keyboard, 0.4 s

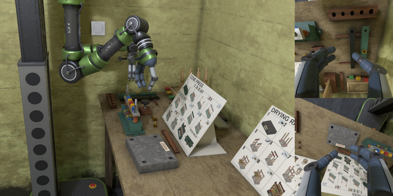R 11 367 1098, 0 100 0, -64 0 77, 29, tips 0 -24 146, 12 23 146, -12 23 146. L -75 519 1705, -1 100 -1, -9 1 100, 41, tips 0 30 145, 12 -29 147, -12 -29 147. Base. Camera 700, 2 36 93, 100 -5 0

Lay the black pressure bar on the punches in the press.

L> a2 f82 w21 q4 x1
